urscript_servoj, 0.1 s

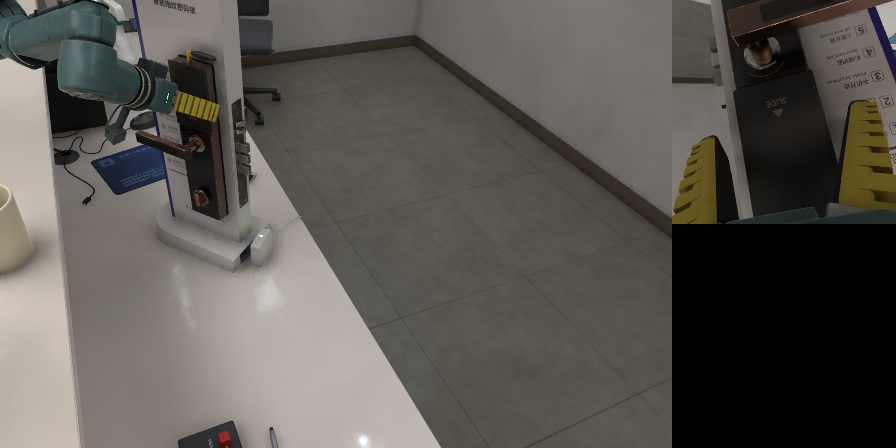R joints -67 -52 53 111 59 -110 -76, -69 234 368, -79 19 -58, -24 -97 0, 92. Torso joints 520. Base. Camera 723 657 840, -75 -13 -65, -22 97 5
servoj([-1.1646, -0.8996, 0.9223, 1.9314, 1.0276, -1.9181, -1.3341])
rq_move(0)
set_torso([0.520])
set_base([0.000, 0.000, 0.0000])

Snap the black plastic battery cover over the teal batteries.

servoj([-1.1349, -0.8910, 0.9265, 1.9244, 1.0349, -1.9445, -1.3438])
